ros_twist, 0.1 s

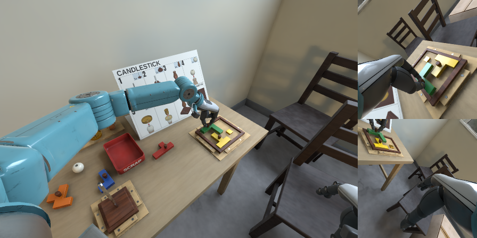R 439 -201 121, 0 0 -100, 100 5 0, 96, tips 15 -12 123, 21 106 124, 4 106 125. L 655 168 55, 1 -3 -100, -81 59 -3, 2, tips 16 -35 124, 16 -59 125, 6 -45 62. Base. Head 30 42. Camera 180 41 516, 64 37 -67, 50 -87 0

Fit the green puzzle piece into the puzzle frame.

right_twist: {linear: {x: 0.000, y: 0.000, z: 0.000}, angular: {x: 0.00, y: 0.00, z: 0.00}}
right_gripper: {position: 0.096}
right_thumb: {thumb_x: 0.000, thumb_y: 0.000, thumb_z: 0.000}
right_index: {index_x: 0.000, index_y: 0.000, index_z: 0.000}
right_middle: {middle_x: 0.000, middle_y: 0.000, middle_z: 0.000}
left_twist: {linear: {x: 0.000, y: -0.005, z: -0.016}, angular: {x: 0.00, y: 0.00, z: 0.00}}
left_gripper: {position: 0.000}
left_thumb: {thumb_x: 0.000, thumb_y: 0.000, thumb_z: 0.000}
left_index: {index_x: 0.000, index_y: 0.000, index_z: 0.000}
left_middle: {middle_x: 0.000, middle_y: 0.000, middle_z: 0.000}
cmd_vel: {linear: {x: 0.000, y: 0.000}, angular: {z: 0.00}}
head: {pan: 0.00, tilt: 0.00}
